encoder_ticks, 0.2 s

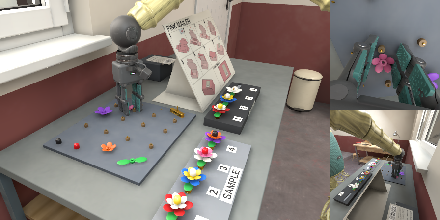R joints 122 27 41 92 -58 -60 -92, 813 -166 28, 0 0 -100, 70 71 0, 34. Torso joints 525. Base. Camera 594 529 404, 13 -87 -48, -99 -16 1
3441,2358,2511,3100,1388,1367,1002,34,525,0,0,2048

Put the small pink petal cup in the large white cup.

3459,2360,2514,3100,1400,1350,996,33,525,0,0,2048
